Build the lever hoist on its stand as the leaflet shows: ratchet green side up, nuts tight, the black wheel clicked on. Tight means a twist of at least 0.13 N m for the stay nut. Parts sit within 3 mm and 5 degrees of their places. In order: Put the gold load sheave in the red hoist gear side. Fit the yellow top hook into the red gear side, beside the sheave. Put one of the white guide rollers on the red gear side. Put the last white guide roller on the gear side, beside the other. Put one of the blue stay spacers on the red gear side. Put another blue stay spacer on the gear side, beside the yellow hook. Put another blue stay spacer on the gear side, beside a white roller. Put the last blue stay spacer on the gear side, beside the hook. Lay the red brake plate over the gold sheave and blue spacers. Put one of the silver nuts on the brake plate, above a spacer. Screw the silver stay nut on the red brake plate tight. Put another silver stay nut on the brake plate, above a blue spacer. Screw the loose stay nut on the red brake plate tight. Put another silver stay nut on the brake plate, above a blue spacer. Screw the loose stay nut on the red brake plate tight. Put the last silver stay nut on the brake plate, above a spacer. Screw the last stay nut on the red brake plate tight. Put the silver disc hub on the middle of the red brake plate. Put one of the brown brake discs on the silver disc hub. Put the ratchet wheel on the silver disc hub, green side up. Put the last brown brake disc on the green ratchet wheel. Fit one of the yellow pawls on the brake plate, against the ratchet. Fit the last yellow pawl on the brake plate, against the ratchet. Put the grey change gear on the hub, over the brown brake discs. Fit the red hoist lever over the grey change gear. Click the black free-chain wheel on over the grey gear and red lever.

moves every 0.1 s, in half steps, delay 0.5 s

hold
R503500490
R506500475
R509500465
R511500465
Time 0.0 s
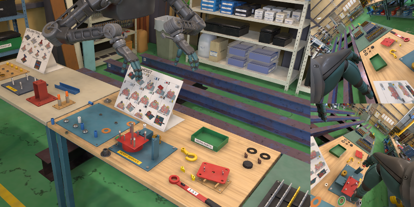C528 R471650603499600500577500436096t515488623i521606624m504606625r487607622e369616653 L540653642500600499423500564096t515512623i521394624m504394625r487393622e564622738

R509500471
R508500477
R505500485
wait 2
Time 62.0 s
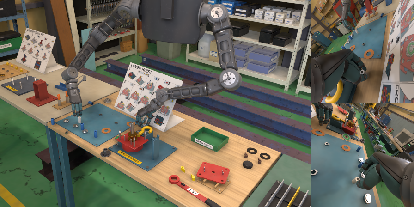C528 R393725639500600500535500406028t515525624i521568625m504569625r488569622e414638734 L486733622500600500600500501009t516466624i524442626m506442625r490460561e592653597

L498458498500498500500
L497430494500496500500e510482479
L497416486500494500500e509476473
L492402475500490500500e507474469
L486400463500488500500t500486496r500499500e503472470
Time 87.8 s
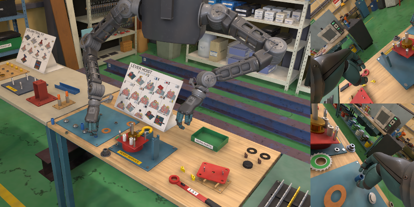C528 R421732601500600500483500401028t515525625i524569626m507568625r490540566e405644704 L533686548500600500574500567026t515474624i523433625m506433625r490460566e635615593

Rt500505500i500494500m500495500
Rt500505500i499493500m500495500
Rt500502499i499497499m500499499
Rt501509497i499496498m500497498r500500499
Rt501516495i499493497m499495497r500500497
Rt502519494i498491497m499493497
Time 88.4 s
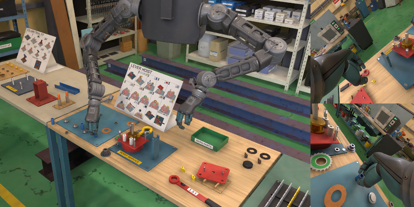C528 R421732601500600500483500401015t515531625i524561626m507562625r490540566e405644704 L533686548500600500574500567026t515474624i523433625m506433625r490460566e635615593

Rt502517494m499492497r500500497
Ri497490497r500500497
Ri498489496m500492497
Rt503515495r500501497
hold
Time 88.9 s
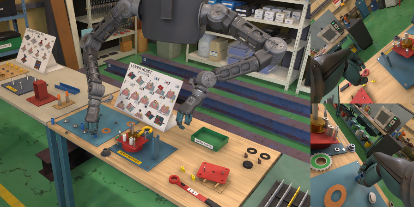C528 R421732601500600500483500401010t515534624i524558626m506559625r490540565e405644704 L533686548500600500574500567026t515474624i523433625m506433625r490460566e635615593

Rr500501497
hold
hold
R502480500t504516494r500501498 L506500495500508500500
R504458498e480478502 L513500489500516500500
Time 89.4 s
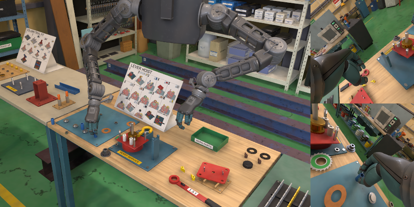C528 R421732601500600500483500401008t514535624i525558626m506559625r490541560e405644704 L533686548500600500574500567026t515474624i523433625m506433625r490460566e635615593

R509432491 L519500484500524500500
R519418484 L517500484500528500500
R540414474 L517498486500528500500
R558418460 L515498487500524500500
R574430451 L515500489500522500500
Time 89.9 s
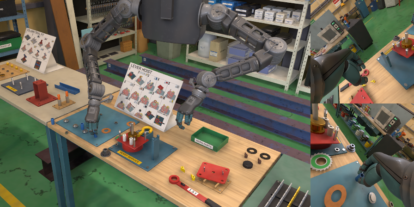C528 R421731601500600500483500401008t514535624i525557626m506558625r490542557e404644704 L534686548500600500575500566026t515474624i523433625m506433625r490460566e635615593

R579440444 L513500489500518500500
R585454442 L511500491502514502500
R587462439 L509500493502510502500
R591472439500502500500e551542421 L506500495
R591480439
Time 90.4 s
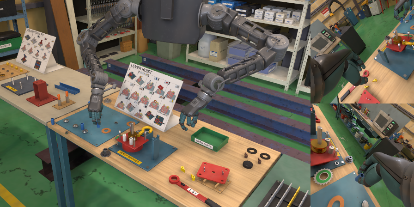C528 R429712596499600500483500401008t514535624i525557626m506558625r490543556e401640702 L538686544500600500588500548026t515474624i523433625m506433625r490460566e637611593

R591488439
R587496441t505516495r500501500
R577502446
R566510454
R551518467
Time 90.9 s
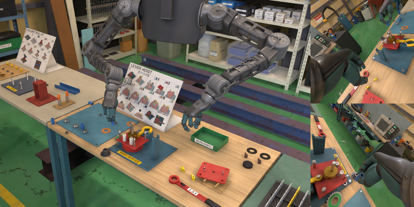C528 R450701582500600500483500402008t514535624i525557626m506558625r490543556e411651686 L541686542500600500593500538026t515474624i523433625m506433625r490460566e637610593

R536524476
R519524486
R507522493
R502514500
hold
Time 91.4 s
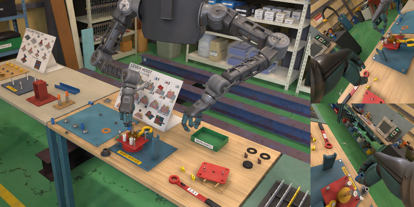C528 R471700568500600500482500402008t515535624i525557626m506558625r490543556e426658669 L540686542500600500593500538026t515474624i523433625m506433625r490460566e637610593

hold
hold
hold
Rt501517494i497491497
R498504500498500500500
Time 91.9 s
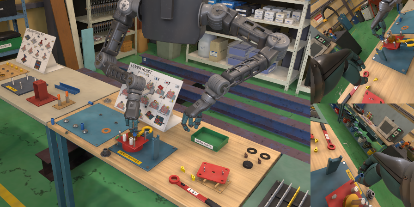C528 R476706565500600500482500402008t516535624i525558626m506558625r490543556e431659666 L540686542500600500593500538026t515474624i523433625m506433625r490460566e637610593

R496508500496500498500
R496510502494500497500
R496508500
R498508500
R500510500
R500512500
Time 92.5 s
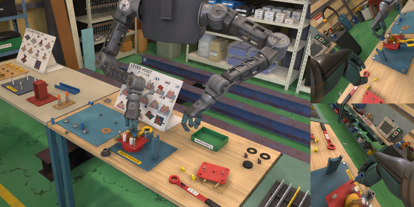C528 R475706565500600499482499402008t514535624i524558626m506558625r490543556e431659667 L540686542500600500593500538026t515474624i523433625m506433625r490460566e637610593

R502512500
R500512500
R500512500
R500512500
R500510500
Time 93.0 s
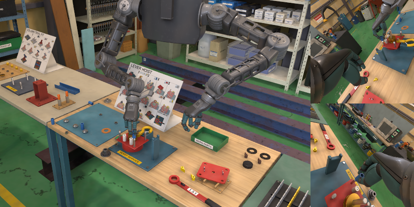C528 R475709565501600497482497402008t514535624i524558626m506558625r490543556e431660669 L540686542500600500593500538026t515474624i523433625m506433625r490460566e637610593

R500510500
R500510500
R500512500
R500512500
R498512500
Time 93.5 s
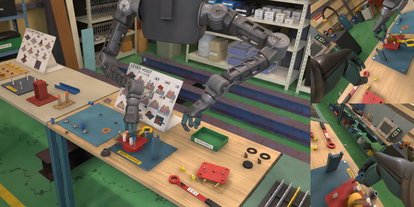C528 R475712565501600497482497402008t514535624i524558626m506558625r490543556e431660669 L540686542500600500593500538026t515474624i523433625m506433625r490460566e637610593

R500510500
R500510500
R500512500
R500512500
R500512500
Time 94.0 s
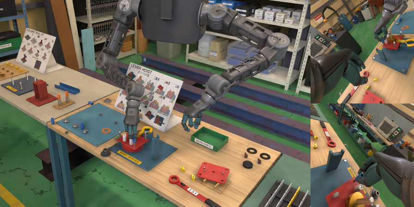C528 R475715565501600497482497402008t514535624i524558626m506558625r490543556e432660669 L540686542500600500593500538026t515474624i523433625m506433625r490460566e637610593

R500510500
R500510500
R500510500
R500512500
R500512500
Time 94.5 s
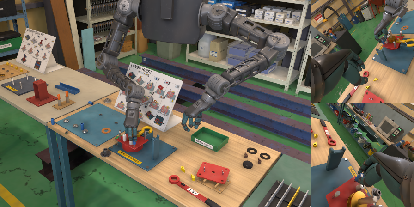C528 R475718565501600497482497402008t514535624i524558626m506558625r490543556e433661669 L540686542500600500593500538026t515474624i523433625m506433625r490460566e637610593

R500512500
R500510500
R500508500
hold
hold
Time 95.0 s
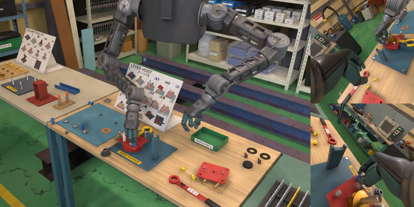C528 R475720565501600497482497402008t514535624i524558626m506558625r490543556e434661669 L540686542500600500593500538026t515474624i523433625m506433625r490460566e637610593

R500500500
hold
R500500500
hold
Rt502510497i499494498m500496498
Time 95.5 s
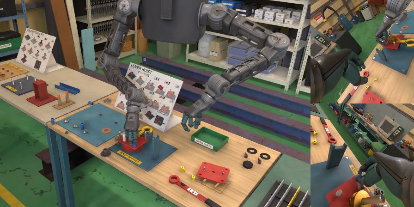C528 R475722565501600497482497402008t514535624i524558626m506558625r490543556e434661669 L540686542500600500593500538026t515474624i523433625m506433625r490460566e637610593

Rt500502500i500499500m500499500
Rt500498500i500502500m500502500
Rt500497500i500504500m500504500
Rt500493500i500510500m500508500r500499502
Rt501492500i499510499m500509500r500499505
Rt501495500i499505499m500505500r500499505
Rt501499500r500499505
Ri500499500r500499505
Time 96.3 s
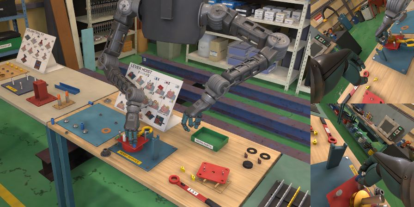C528 R475722565501600497482497402011t514533625i524559626m506559625r490543556e434661669 L540686542500600500593500538026t515474624i523433625m506433625r490460566e637610593

Rr500499504
Rr500499503
hold
hold
R500478500t500499500
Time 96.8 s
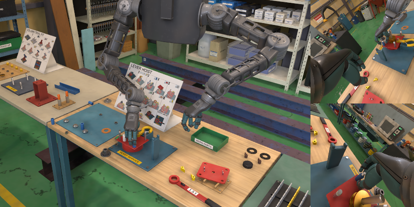C528 R475722565501600497482497402028t515526624i523568625m506568625r490542561e434661669 L540686542500600500593500538026t515474624i523433625m506433625r490460566e637610593

R498452502
R498422500
R496410502
R479412516500502500500
R457430532502504500500
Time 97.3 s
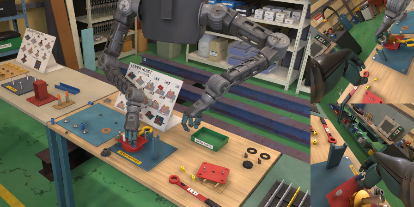C528 R475722565501600497482497402027t515526624i523568625m506568625r490540566e434661669 L540686542500600500593500538026t515474624i523433625m506433625r490460566e637610593

R433464553502506500500e444482548
R420492562502508500500e438480566
R412510571502510502500e441476578
R412514571502512500500e447474579
R412518569502512500500e451468579
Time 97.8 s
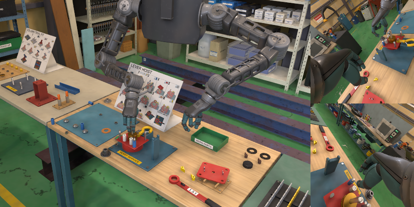C528 R472702567501600496481497402027t515525624i523568625m506568625r490540566e430660670 L541686542500600500593500538026t515474624i523433625m506433625r490460566e637610593

R412520567502514500500e453464577
R414522566502514500500
R414524566502514500500
R414528568502514502500
R414530568502514502500
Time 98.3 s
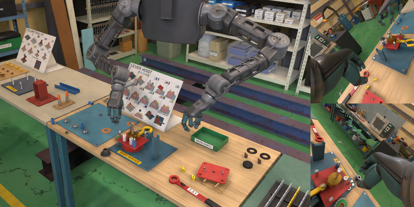C528 R452701582501600497473498404027t515525624i523568625m506568625r490540566e416654686 L540686542500600500593500538026t515474624i523433625m506433625r490460566e637610593

R414532566502512500500
R416532566502512500500
R418534564502512500500e472444541
R423538560502510500500
R431538553500508502500
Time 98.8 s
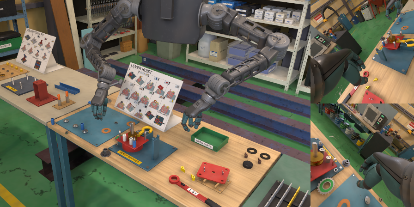C528 R430707599500600499462499407027t515525624i523568625m506568625r490540566e405644704 L540686542500600500593500538026t515474624i523433625m506433625r490460566e637610593

R444538546500506502500
R459536534500506500500
R468534523
R481530514
R495524507
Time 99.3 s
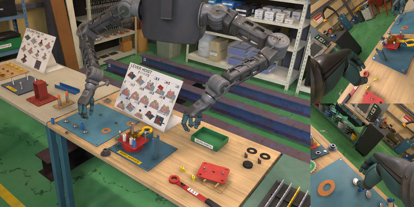C528 R409715615500600500454500411027t515525624i523568625m506568625r490540566e398631716 L540686542500600500593500538026t515474624i523433625m506433625r490460566e637610593

R500514500
R500506500
hold
hold
hold
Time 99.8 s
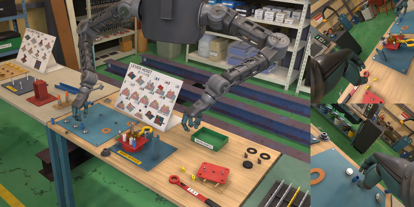C528 R401724622500600500451500413027t515525624i523568625m506568625r490540566e398628720 L540686542500600500593500538026t515474624i523433625m506433625r490460566e637610593

R497512494
R497524490500502500500
R499530490
R499526494
R498522498
R498516500
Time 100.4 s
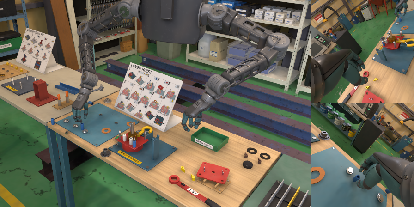C528 R401725622500600500451500413027t515525624i523568625m506568625r490540566e399629720 L540686542500600500593500538026t515474624i523433625m506433625r490460566e637610593

R500508500
hold
hold
Rt500506500i500496500m500495500
hold
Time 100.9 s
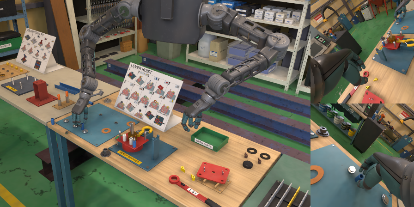C528 R400731620500600500450500413027t515525624i523568625m506568625r490540566e402635718 L540686542500600500593500538026t515474624i523433625m506433625r490460566e637610593

Rt500505500i500495500m500495500
Rt500505500i500495500m500495500
Rt500505500i500495500m500495500
Rt500505500i500495500m500495500
Rt500500499i500495500m501500500
Rt500502499i500498500m500499499
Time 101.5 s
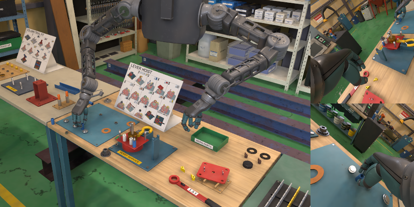C528 R400732620500600500450500413019t515530624i524564625m506564625r490540566e402635718 L540686542500600500593500538026t515474624i523433625m506433625r490460566e637610593

Rt501510497i499498499m500496498r500500499
Rt502517495i499496498m499493497r500500497
Rt502515496i499495498
Ri499494498m500493497r500500497
Ri499493497m500493497r500500497
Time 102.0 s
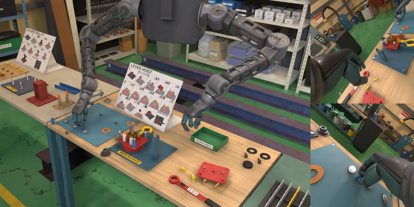C528 R400732620500600500450500413012t515532625i524558626m506560626r490540566e402635718 L540686542500600500593500538026t515474624i523433625m506433625r490460566e637610593

hold
Rr500501497
Rt501513496m500493497
Rt501514495i498493498r500501497
hold
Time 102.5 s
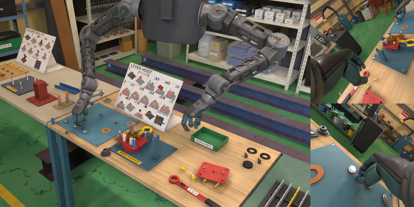C528 R400732620500600500450500413009t515535624i524559626m506559625r490541562e402635718 L540686542500600500593500538026t515474624i523433625m506433625r490460566e637610593

Rt502514495m500492497r500501498
Ri498492497
Rt502515495r500501499
hold
hold
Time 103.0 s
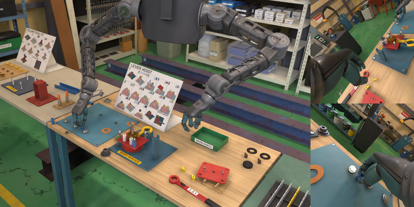C528 R400732620500600500450500413009t515535624i524558625m506559625r490542558e402635718 L540686542500600500593500538026t515474624i523433625m506433625r490460566e637610593

R500480500t502516495i498492497m499491496
R504458498
R511432493500498502500t503517494i498491497
R527418487e472456499
R548412477502496500500e477468492
R565418468e489490487
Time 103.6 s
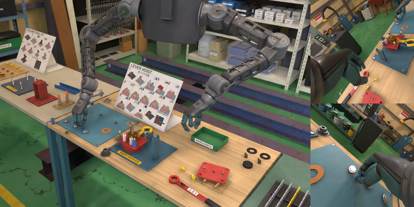C528 R400732620500600500450500413009t515535624i524558625m507559625r490543556e402635718 L540686542500600500593500538026t515474624i523433625m506433625r490460566e637610593

R581430460500494498500
R590440457
R594450455500494500500
R598458452500494500500
R598466452500494500500
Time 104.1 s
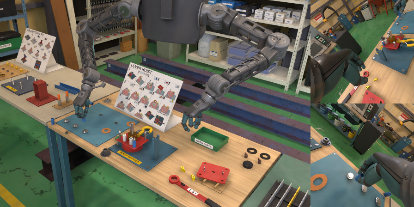C528 R405716618499600500451500413008t515535624i524558625m506559625r490543556e397627719 L540686542500600500593500538026t515474624i523433625m506433625r490460566e637610593

R600470452500494500500
R602476452500494500500
R602478450500494500500e553562429
R602484450500494500500e555556424
R604486450500494500500e561550424
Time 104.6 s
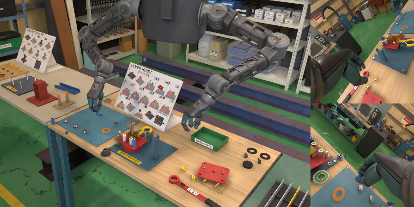C528 R427701607500600500455500411008t515535624i524558625m506559625r490543556e401637712 L540686542500600500593500538026t515474624i523433625m506433625r490460566e637610593

R604492450500494500500t501516494e567544425
R604496450e569536427
R600502452500496500500
R596508455500496498500
R585516460
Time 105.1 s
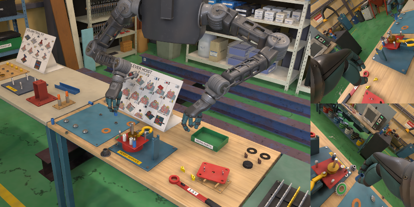C528 R453695595500600500460500409008t515535624i524558625m506559625r490543556e415654696 L540686542500600500593500538026t515474624i523433625m506433625r490460566e637610593

R569526467498498500500
R542536480
R517544492500498500500
R500540500
R500528500e494500503
